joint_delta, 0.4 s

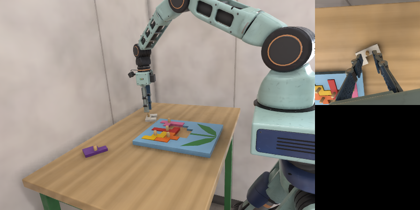R joints 16 55 -11 70 11 56 -41, 605 -232 886, 0 0 -100, 22 -98 0, 32. Torso joints 379. Base. Camera 80 633 1196, 46 -84 -29, -89 -45 -8

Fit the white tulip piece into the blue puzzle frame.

R501503502504501491498500 B500500500
